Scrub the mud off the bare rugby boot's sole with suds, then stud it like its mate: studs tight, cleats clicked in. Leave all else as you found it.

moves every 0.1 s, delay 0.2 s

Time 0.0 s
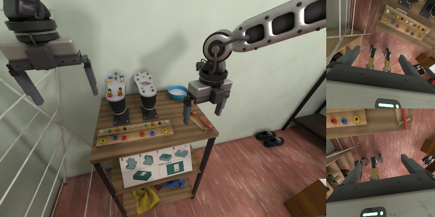C537 R531575329500600500593500537110e587490293 L441548317500600500593500537110e410490252 E478537

hold
L503500500500501501500
L512499498500504503500
L527499494500508506500
L541500490499513510500e532487507
L548502485499516513500e542484507
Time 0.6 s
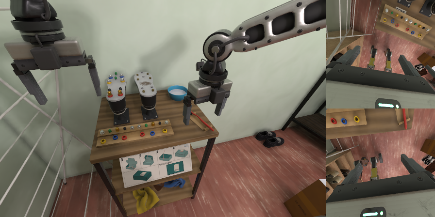C537 R531575329500600500593500537110e587490293 L447547315495600500595504531110e414488253 E478537

L548506482499517514500e544486506
L541508481498515514500e541489505
L530509483498512511500e533493503
L518507489499508507500
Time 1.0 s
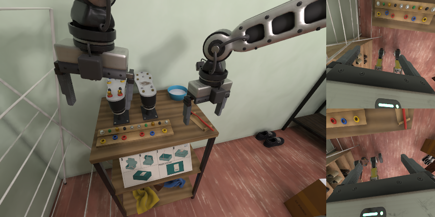C537 R531574329500600500593500537110e586489293 L467549308475597501596525508110e433482256 E478537

L507503495
L501500499
hold
L500500500
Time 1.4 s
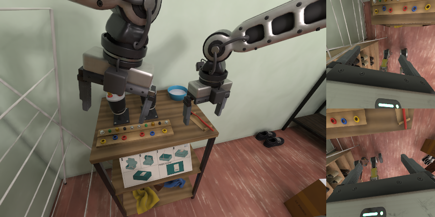C537 R531575329500600500593500537110e586490293 L472551305469595503595531500110e438481256 E478537

hold
R500496500e500496500 L500496500e501496500
R500489500e500489500 L500489500e501488500
R500481500e500482500 L500481500e501481500
R500476500e500478499 L500476500e500478499
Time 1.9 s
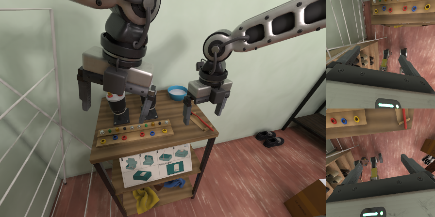C537 R531573329500600500593500537110e587488293 L472550305469595502595531501110e438479256 E478537

R500474500e501478498 L500474500e500478499
R500477500e500479499 L500477500e500479500
R500480500e500480500 L500480500e500480500
R500486500e499481502 L500486500e500481502
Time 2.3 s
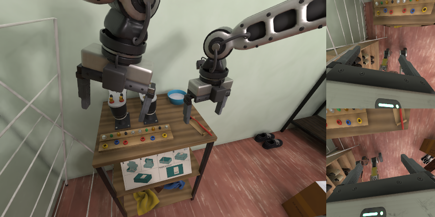C537 R531567332500600500593500536110e586482296 L472544309469595503595531500110e437473260 E478537

R500493500e499488503 L500493500e500488502
R500499500
hold
hold
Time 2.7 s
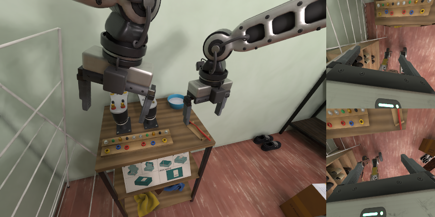C536 R533572332500600500594500535110e588487296 L473548309469595503595531499110e439478261 E478537

hold
hold
B500500497
B500500492
L500500500 B500500486
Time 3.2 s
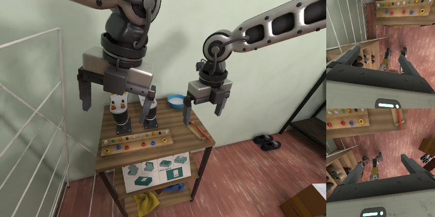C536 R533572332500600500594500535110e588487295 L473549310469595503595531499110e439478261 E478537

B500500480
R501500500 B500500473
B500500467
L501500500 B500500462
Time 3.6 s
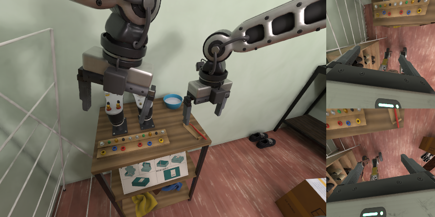C537 R535570329500600500594500534110e589485293 L475547308469595504595531498110e440476260 E478537

B500500457
B500500452
B500500447
B500500442
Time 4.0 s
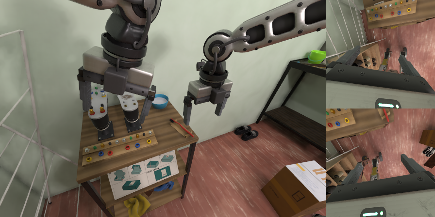C537 R542573330500600500594500534110e598488292 L482550309469595504595531497110e448479263 E478537

R501500500 B500500437
B500500433
B500500430
B500500427
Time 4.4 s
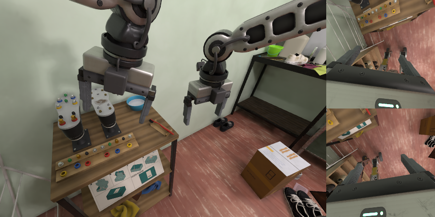C537 R537573329500600500595500531110e593488288 L477550310469595504595531494110e441479265 E478537

B500500424
L501500500 B500500422
B500500420
B500500418
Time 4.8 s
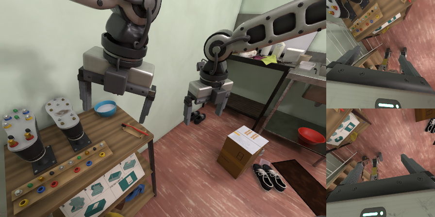C537 R539571331500600500595500531110e594486289 L478548312469595504595531494110e442478267 E478537

B500500417
B500500417
B500500416
B500500416
